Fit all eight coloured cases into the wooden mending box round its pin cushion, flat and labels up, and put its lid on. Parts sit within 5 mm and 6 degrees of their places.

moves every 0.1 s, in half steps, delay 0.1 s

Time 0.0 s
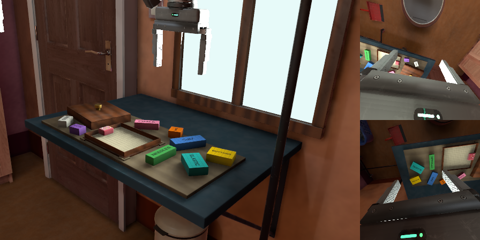C520 R500535426500600500417500556110e491453366 L382521447500600500417500556110e338439491

hold
B500500506
B500500521
R499500502 B500500539
R497498505 L495500504 B500500550
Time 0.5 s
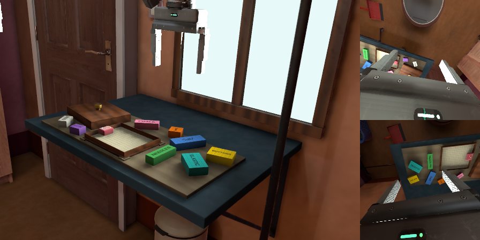C520 R499535431500600500415500553110e491453369 L379521448500600500415500552110e335439491

R495498506 B500500548
B500500535
hold
R506500492 L505500494
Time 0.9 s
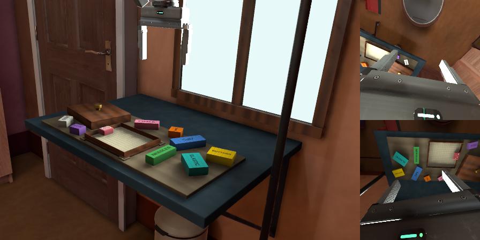C520 R490534451500600500409501542110e491453390 L369521453500600500409500542110e319439489

hold
hold
hold
hold
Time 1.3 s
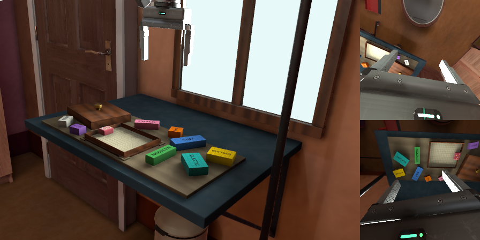C520 R491535449500600500409500542110e491453389 L370521452500600500409500542110e320439489

hold
hold
hold
hold
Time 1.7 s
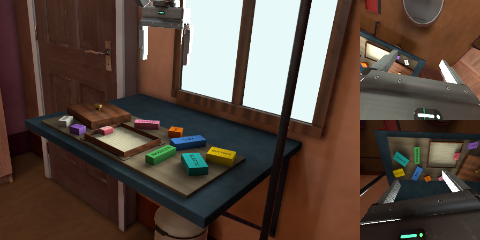C520 R491535449500600500409500542110e491453389 L370521452500600500409500542110e320439489

R499504502500500500460
R501526507500498500460
R504550514500496500460
R508564524500494500460
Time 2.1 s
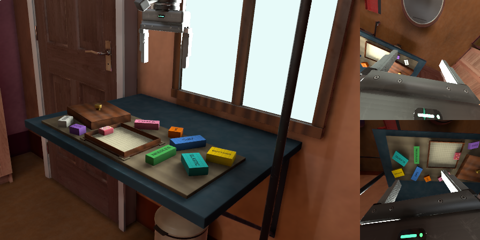C520 R491540451500600500409500541091e492456391 L370521452500600500409500542110e320439489

R510566537500494500465
R511566544500492500500
R510564546501492498500e501546550
R512564547501492498500
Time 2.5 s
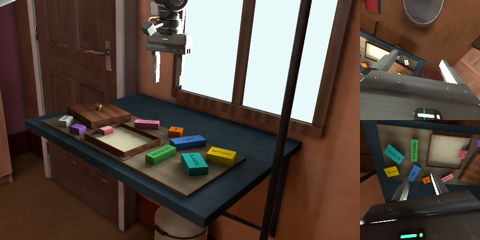C520 R494553459500600500407500536056e492464401 L370521453500600500409500542110e320439489

R512564545500494500500e497552548
R513564548502494501500e496560550
R513564548502494501500
R513566548501492498500e487558550
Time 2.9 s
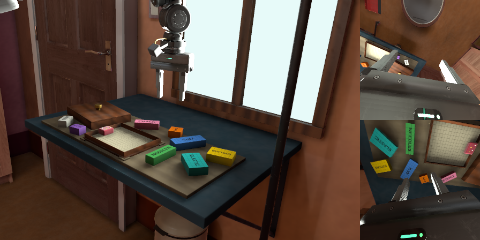C520 R496565468499600500405500532056e492473409 L370521452500600500409500542110e320439489

R512564547501492498500e483556550
R512566547501492498500
R512562547501494498500
R512554542500494500500e472558549
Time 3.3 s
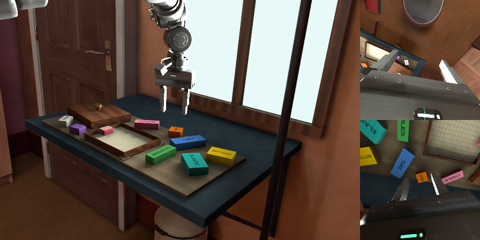C520 R499581478500600499404500526056e486487423 L370521452500600500409500542110e320439489

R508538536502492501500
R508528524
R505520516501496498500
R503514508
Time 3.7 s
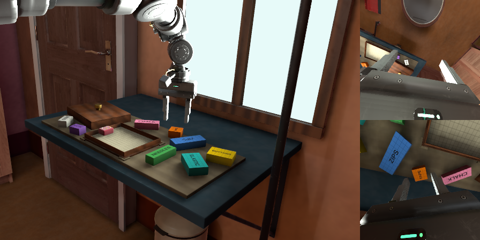C520 R501587484500600500403500522056e482495429 L370521452500600500409500542110e320439489

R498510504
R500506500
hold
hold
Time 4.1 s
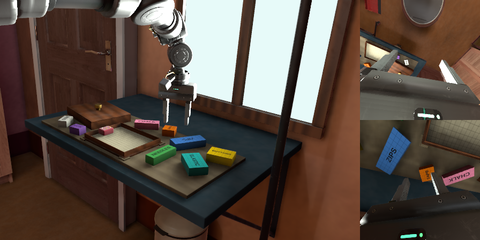C520 R501589485500600500402500522056e481496430 L370521452500600500409500542110e320439489

hold
R500486500
R498476499
R491478504500498500500
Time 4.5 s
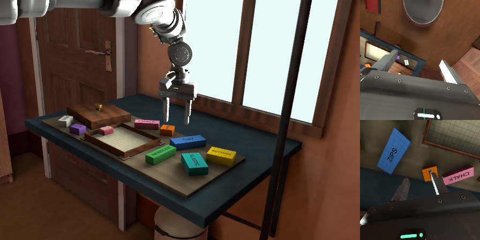C520 R501586485500600500402500522056e481495430 L370521452500600500409500542110e320439489

R483494507500496500500
R479508509500494500500
R483516507
R491516504
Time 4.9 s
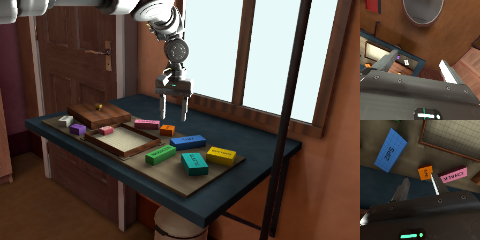C520 R497587486500600500402500519056e480495431 L370521452500600500409500542110e320439489

R497512501
hold
hold
hold
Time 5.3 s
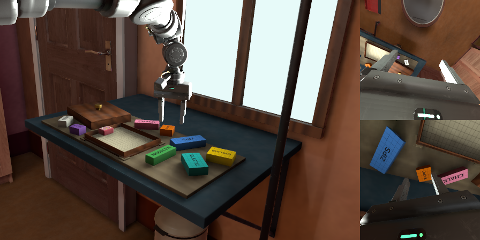C520 R497589486500600500402500519056e480496431 L370521452500600500409500542110e320439489

R500488500
R500478500
R494486503500498500500
R486504504
R484514505
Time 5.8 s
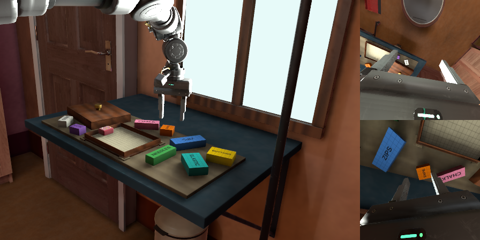C520 R496586487500600500402500518056e480495431 L370521452500600500409500542110e320439489

R487512507500498500500
R491508504
R496504503
R498502499
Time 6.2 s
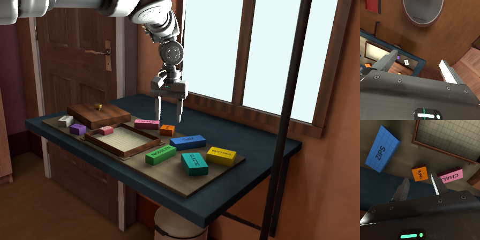C520 R494589488500600500402500517056e479496432 L370521452500600500409500542110e320439489

hold
hold
hold
R500510500
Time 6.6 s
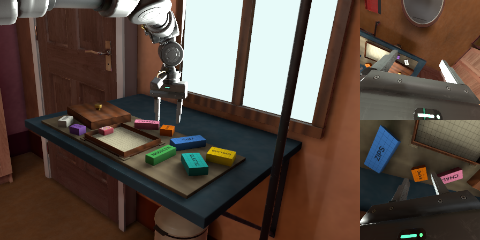C520 R494589488500600500402500517056e479496432 L370521452500600500409500542110e320439489

R500520500
R500528500499500502500
R500528500
R500524500
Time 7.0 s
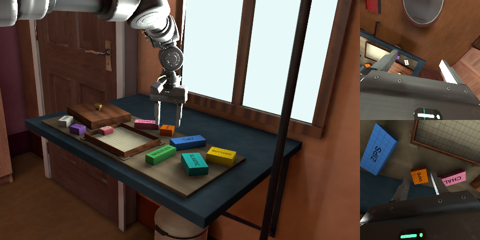C520 R494594488499600500402499517056e478500433 L370521452500600500409500542110e320439489

R500516500
hold
R500502500
hold
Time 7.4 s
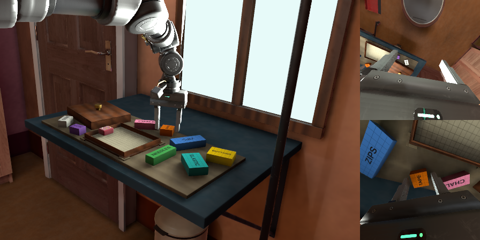C520 R494596488499600500402499517056e478501433 L370521452500600500409500542110e320439489

R500500500500500500481
hold
hold
hold
hold
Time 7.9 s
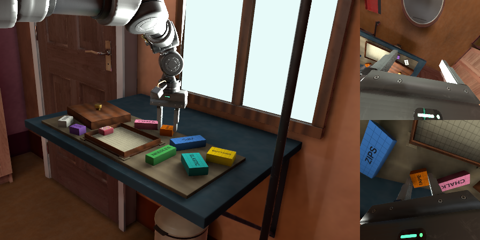C520 R494596488499600500402499517040e478501433 L370521452500600500409500542110e320439489

hold
R500486500500500500497
R500470500
R500454500
R496446498500498500500e509456491
R491454495500490500500
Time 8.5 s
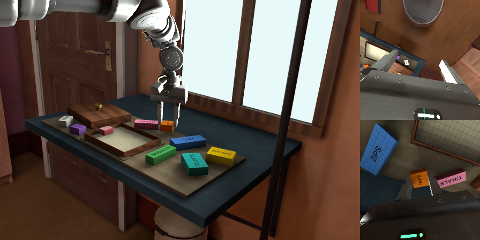C520 R494589488499600500402500517039e479495432 L370521452500600500409500542110e320439489

R483472489500478500500
R471490482500468500500
R460496477500462500500
R452498475500460500500
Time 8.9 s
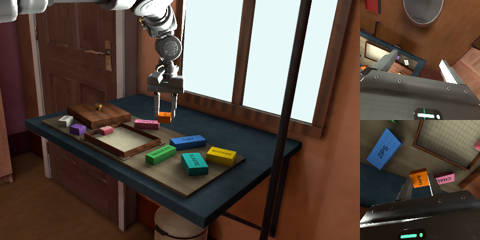C520 R489584485500600500400500500039e482490428 L370521452500600500409500542110e320439489

R447500472500460500500
R444500468499460502500
R444500468499460502500
R446500469500460500500e507482488
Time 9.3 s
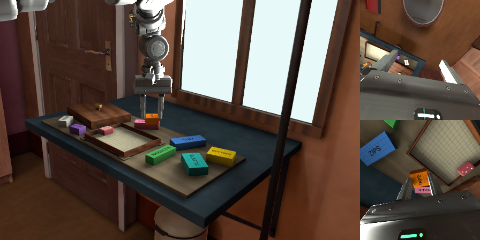C520 R479584479500600500404500472039e485487424 L370521452500600500409500542110e320439489

R446500469500460500500e501480494
R446498469499460502500
R446500469499460502500
R450504474500460500500
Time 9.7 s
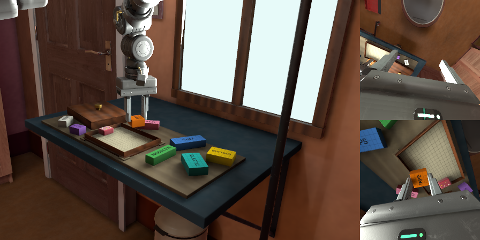C520 R468584473500600500416499445039e485484423 L370521452500600500409500542110e320439489

R458510478500462500500
R470510484499468502500
R481510490499474502500
R491508495500484500500
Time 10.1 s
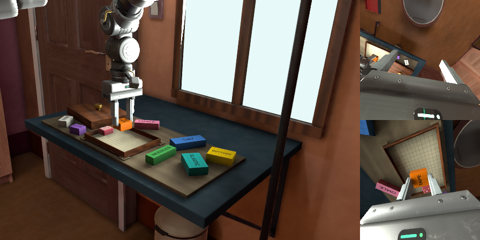C520 R460586469499600499433499426039e485484424 L370521452500600500409500542110e320439489

R497508496
hold
hold
hold
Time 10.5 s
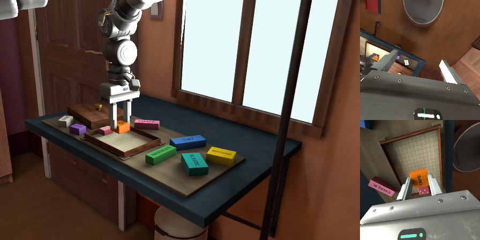C520 R459587468500600499436499423039e485485424 L370521452500600500409500542110e320439489

R499502502
R498506499
R498512499
R500516500
R500518500
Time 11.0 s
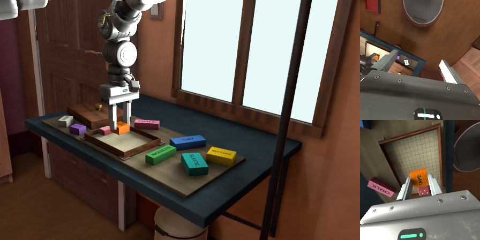C520 R459589468500600499436499423039e485486424 L370521452500600500409500542110e320439489

R500520500
R500520500
R500518500
R500512500
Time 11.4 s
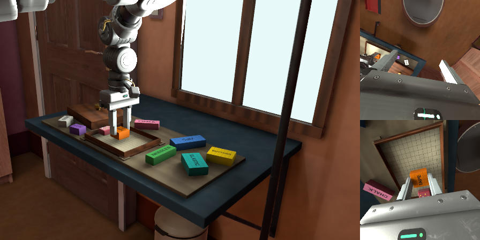C520 R459593468500600499436499423039e485489425 L370521452500600500409500542110e320439489

R500508500498500499507
hold
hold
hold
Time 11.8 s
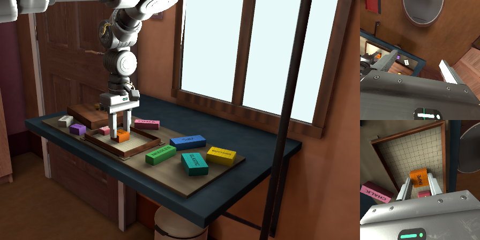C520 R459595468500600499436499423046e484490426 L370521452500600500409500542110e320439489

hold
hold
R500486500e498482499
R497470501
R484454505503496499500
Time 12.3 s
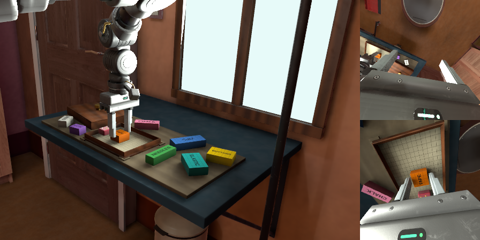C520 R459592469500600499436499423046e484487426 L370521452500600500409500542110e320440489

R466452509502490501500
R441468518500488500500
R419488525500486500500
R402498532500484500500
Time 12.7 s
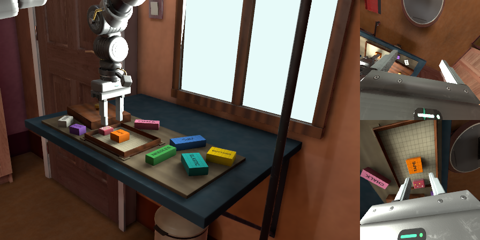C520 R450585471500600500441500419046e481483428 L370521452500600500409500542110e320440489

R397502532500484500500e434498560
R403508530500484500500
R419512525500484500500
R441514518502486501500
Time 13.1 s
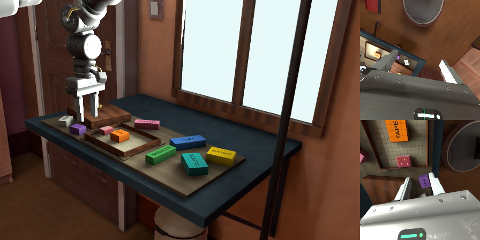C520 R428587478500600499452500412046e465484442 L370521452500600500409500542110e320439489

R462512512502490501500
R484508505
R495506502
R500502500500500500500
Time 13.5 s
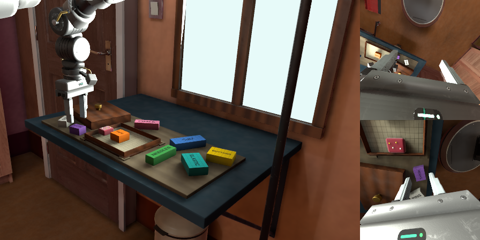C520 R423589480500600500456500410046e462486445 L370521452500600500409500542110e320439489

hold
hold
R500510500
R501520498
R501528498
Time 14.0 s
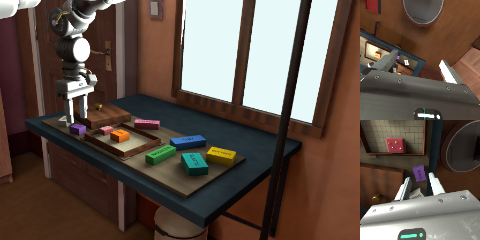C520 R423590480500600500456500410046e462488445 L370521452500600500409500542110e320439489

R500528500
R500524500
R500516500
R498508499
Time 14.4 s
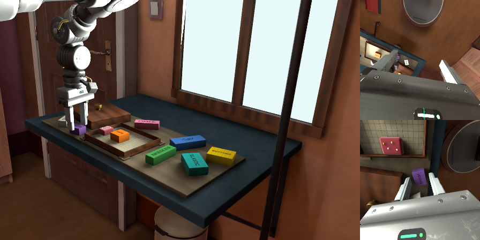C520 R424595480500600500456500410046e461492446 L370521452500600500409500542110e320439489

hold
hold
R500500500500500500480
hold
hold
